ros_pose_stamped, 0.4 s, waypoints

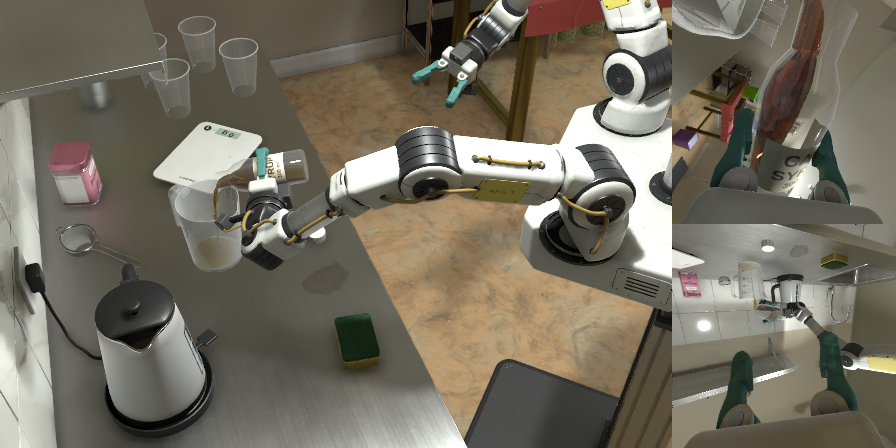R 421 -79 1140, 31 91 -26, -94 26 -22, 72. L 612 249 1114, 50 -87 0, 12 8 99, 62. Camera -25 1148 2018, 35 -63 -69, -89 -46 -4
right_pose: {position: {x: 0.4209, y: -0.0785, z: 1.1398}, orientation: {x: -0.533, y: 0.590, z: 0.294, w: 0.531}}
right_gripper: {position: 0.0720}
left_pose: {position: {x: 0.6123, y: 0.2494, z: 1.1140}, orientation: {x: 0.666, y: 0.232, z: 0.132, w: 0.696}}
left_gripper: {position: 0.0616}

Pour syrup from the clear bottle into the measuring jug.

right_pose: {position: {x: 0.4210, y: -0.0785, z: 1.1398}, orientation: {x: -0.533, y: 0.589, z: 0.294, w: 0.531}}
left_pose: {position: {x: 0.6124, y: 0.2493, z: 1.1143}, orientation: {x: 0.667, y: 0.231, z: 0.133, w: 0.696}}
left_gripper: {position: 0.0510}
